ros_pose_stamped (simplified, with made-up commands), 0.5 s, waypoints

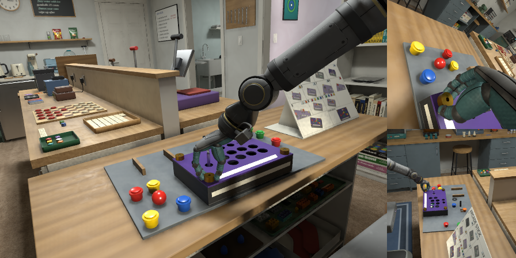R 420 224 80, -1 -1 -100, 83 55 -1, 18, tips 12 24 104, 20 55 105, 6 54 105. Base. Camera 1 497 358, 82 -47 -31, -51 -86 -6
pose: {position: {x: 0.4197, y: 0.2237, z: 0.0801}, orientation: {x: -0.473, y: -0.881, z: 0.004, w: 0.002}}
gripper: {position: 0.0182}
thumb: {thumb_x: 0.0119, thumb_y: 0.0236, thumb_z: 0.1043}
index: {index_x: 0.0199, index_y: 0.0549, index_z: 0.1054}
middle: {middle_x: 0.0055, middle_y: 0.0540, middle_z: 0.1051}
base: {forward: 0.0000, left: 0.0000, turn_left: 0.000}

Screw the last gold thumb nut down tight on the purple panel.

pose: {position: {x: 0.4201, y: 0.2248, z: 0.0807}, orientation: {x: -0.763, y: -0.646, z: 0.001, w: 0.000}}
gripper: {position: 0.0037}
thumb: {thumb_x: 0.0140, thumb_y: 0.0332, thumb_z: 0.1019}
index: {index_x: 0.0190, index_y: 0.0498, index_z: 0.1041}
middle: {middle_x: 0.0053, middle_y: 0.0490, middle_z: 0.1032}
base: {forward: -0.0001, left: -0.0001, turn_left: 0.000}
